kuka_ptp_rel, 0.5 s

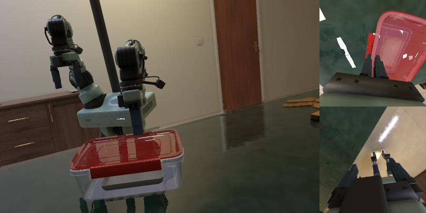R joints -55 35 -21 75 -9 78 37, 356 72 262, 0 0 -100, 0 -100 0, 94. L joints 18 53 -2 30 -14 75 -90, 527 439 115, 13 5 -99, 92 36 14, 12. Torso joints 282. Camera 1218 794 330, -91 -36 -19, -34 93 -13

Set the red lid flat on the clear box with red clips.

L: PTP_REL {A1 0.19, A2 2.79, A3 0.10, A4 -4.63, A5 0.13, A6 1.42, A7 -0.48}
L: GRIP(0.1)
